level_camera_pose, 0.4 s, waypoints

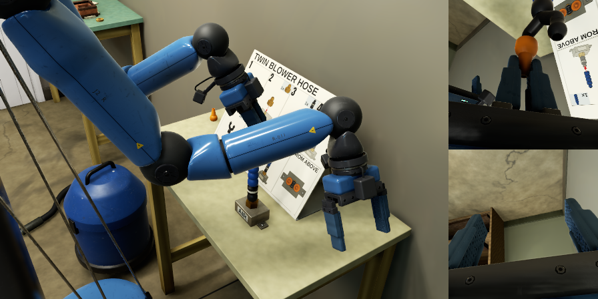R 249 594 593, 20 89 -41, 90 0 44, 94. L 79 513 831, 49 85 -20, 37 0 93, 12. Camera 779, -1 56 83, 100 1 0
R562649398520589459590500544094 L520628458549585480537500593012

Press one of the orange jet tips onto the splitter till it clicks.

L520628458549585480537500593035
